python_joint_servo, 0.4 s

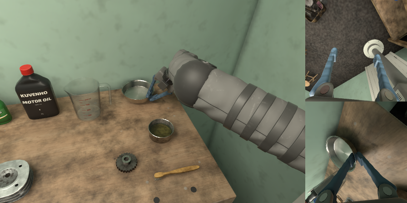R joints 98 2 118 72 88 72 161, 674 -546 30, 53 4 -85, -85 -6 -53, 3. L joints 108 -10 76 107 23 125 35, 352 531 281, 0 0 -100, 0 -100 0, 124. Camera 303 71 619, 38 -66 -65, -85 -53 4
right.servo_j([1.702, 0.033, 2.061, 1.264, 1.544, 1.251, 2.811])
right.gripper.move(0.003)
left.servo_j([1.885, -0.177, 1.322, 1.865, 0.410, 2.190, 0.606])
left.gripper.move(0.124)

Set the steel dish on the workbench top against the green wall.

right.servo_j([1.692, 0.053, 2.055, 1.223, 1.544, 1.249, 2.831])
right.gripper.move(0.000)
